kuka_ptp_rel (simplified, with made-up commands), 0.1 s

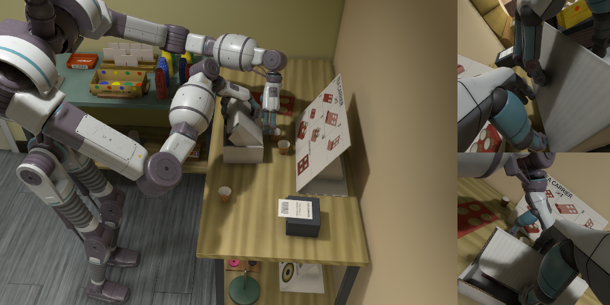R joints 66 7 -75 100 16 -93 71, 613 233 156, 6 1 -100, 99 12 6, 86, tips 21 4 153, 30 110 154, 6 111 155. L joints 56 41 -42 75 89 -79 -60, 716 272 94, -8 -1 -100, -19 98 1, 78, tips 21 -9 153, 30 -107 154, 6 -107 154. Torso joints 547. Base. Camera 737 -1114 1279, -9 71 -70, 99 12 0

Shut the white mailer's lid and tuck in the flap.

R: PTP_REL {A1 -0.38, A2 0.23, A3 -0.74, A4 0.29, A5 -1.68, A6 0.60, A7 0.61}
R: GRIP(71.7)
L: PTP_REL {A1 0.03, A2 -0.04, A3 -0.01, A4 -0.10, A5 0.00, A6 -0.02, A7 -0.05}
L: GRIP(78.6)
